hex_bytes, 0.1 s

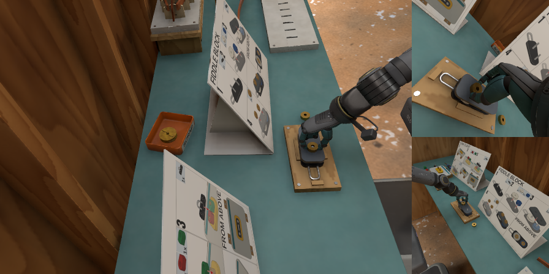R 190 662 510, 2 100 -1, -98 2 20, 11, tips 13 23 104, 13 56 106, 6 38 52. Base. Camera 724, -9 76 65, 99 12 0

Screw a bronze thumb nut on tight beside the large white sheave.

7F68067FE7EC80DA9FFFF800800800800800800800800800800800800
